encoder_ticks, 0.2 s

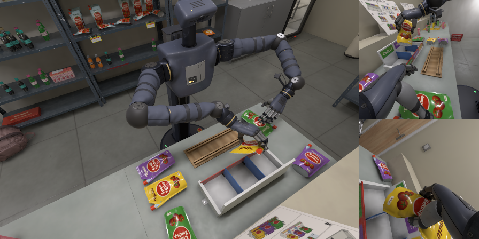R joints 100 33 -104 114 24 -53 62, 597 -14 1032, 59 0 -81, 61 67 43, 54, tips 21 12 125, 21 82 125, 4 79 126, -11 83 122, -28 99 105. L joints 98 76 -113 105 139 -55 -38, 420 251 939, -37 -35 -86, -59 81 -7, 96, tips 16 19 119, 21 -113 120, 4 -114 121, -12 -114 117, -28 -111 97. Torso joints 664. Base. Camera 806 -442 1658, -60 28 -75, 47 88 -5
3190,2426,861,3349,2326,1450,2752,54,21,12,125,21,82,125,4,79,126,-11,83,122,-28,99,105,3167,2909,767,3245,3630,1423,1611,96,16,19,119,21,-113,120,4,-114,121,-12,-114,117,-28,-111,97,664,0,0,2048

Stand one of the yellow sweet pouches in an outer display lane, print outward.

3202,2487,825,3395,2275,1501,2687,39,20,20,125,21,78,125,4,78,125,-11,82,122,-28,100,105,3142,2873,777,3206,3645,1362,1523,96,16,19,119,21,-113,120,4,-114,121,-12,-114,117,-28,-111,97,664,0,0,2048
